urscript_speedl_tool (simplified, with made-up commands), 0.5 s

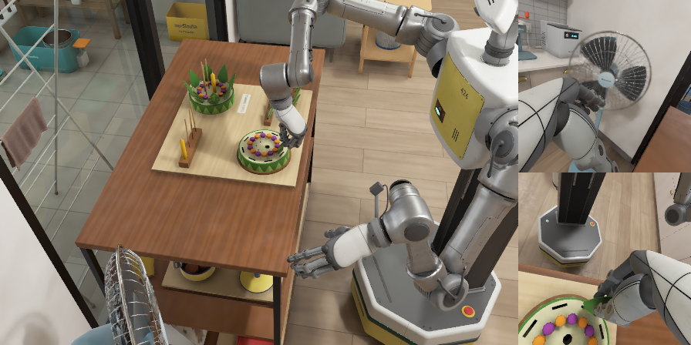R 51 1034 1112, -31 93 20, 78 37 -51, 2, tips 17 42 135, 26 61 136, 7 60 136, -10 43 70. L 92 927 642, -58 68 45, 67 9 74, 104, tips 9 10 133, 25 -112 135, 6 -113 135, -11 -113 131. Camera 1155, -2 73 69, 100 3 0

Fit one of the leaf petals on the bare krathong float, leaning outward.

right: speedl(in_tool([-0.001, 0.010, 0.015, -0.08, 0.02, -0.13]), a=5)
right: rq_move(255)
right: set_thumb([0.000, 0.000, 0.000])
right: set_index([0.000, 0.000, 0.000])
right: set_middle([0.000, 0.000, 0.000])
right: set_ring([0.000, 0.000, 0.000])
left: speedl(in_tool([0.000, 0.000, 0.000, 0.00, 0.00, 0.00]), a=5)
left: rq_move(0)
left: set_thumb([0.000, 0.000, 0.000])
left: set_index([0.000, 0.000, 0.000])
left: set_middle([0.000, 0.000, 0.000])
left: set_ring([0.000, 0.000, 0.000])
